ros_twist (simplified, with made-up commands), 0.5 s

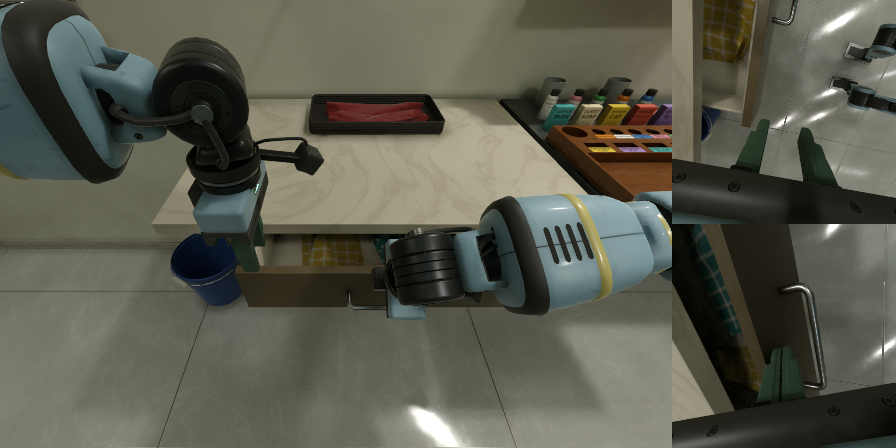R 519 -100 758, 49 -1 -87, -87 0 -49, 0. L 479 111 899, 0 0 -100, -100 0 0, 34. Base. Head 0 45. Camera 228 0 1200, 71 0 -71, 0 -100 0

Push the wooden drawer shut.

right_twist: {linear: {x: 0.085, y: 0.000, z: -0.004}, angular: {x: 0.00, y: -0.23, z: 0.00}}
right_gripper: {position: 0.005}
left_twist: {linear: {x: 0.000, y: 0.000, z: 0.000}, angular: {x: 0.00, y: 0.00, z: 0.00}}
left_gripper: {position: 0.034}
cmd_vel: {linear: {x: 0.000, y: 0.000}, angular: {z: 0.000}}
head: {pan: 0.00, tilt: 0.00}
